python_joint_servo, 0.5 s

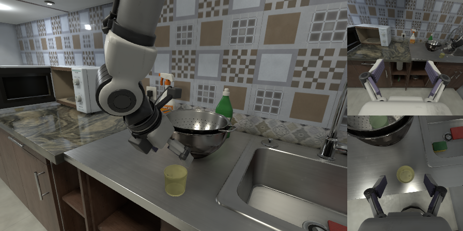R joints 133 38 118 -133 -46 -37, 526 -508 115, 39 -48 -79, -77 -64 0, 88. L joints 155 59 126 86 -35 12, 540 276 337, 67 -74 -7, -73 -68 4, 96. Torso joints 783. Camera 154 -430 327, 94 -20 -29, -20 -98 3
right.servo_j([2.322, 0.660, 2.063, -2.317, -0.798, -0.647])
right.gripper.move(0.088)
left.servo_j([2.698, 1.037, 2.200, 1.497, -0.608, 0.216])
left.gripper.move(0.096)
torso.move(0.783)

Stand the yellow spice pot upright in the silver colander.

right.servo_j([2.170, 0.636, 1.953, -2.409, -0.741, -0.542])
right.gripper.move(0.081)
